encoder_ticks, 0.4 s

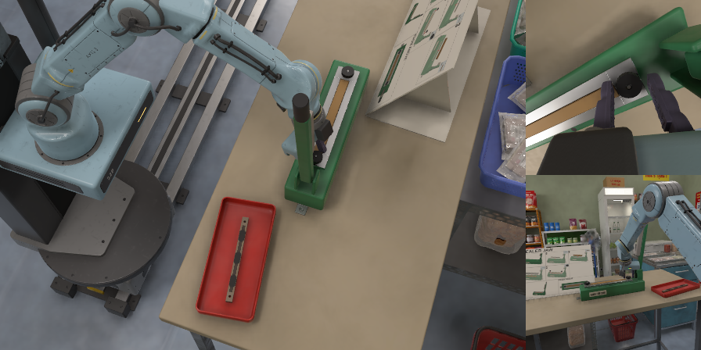R joints -19 36 -11 91 -16 41 21, 664 88 90, 33 -11 -94, -30 -95 0, 37. Torso joints 457. Base. Camera 823 -599 1329, -18 42 -89, 94 34 -3
1835,2461,1920,3085,1871,2513,2292,37,457,0,0,2048

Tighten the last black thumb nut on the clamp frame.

1838,2460,1921,3087,1872,2511,2289,30,457,0,0,2048
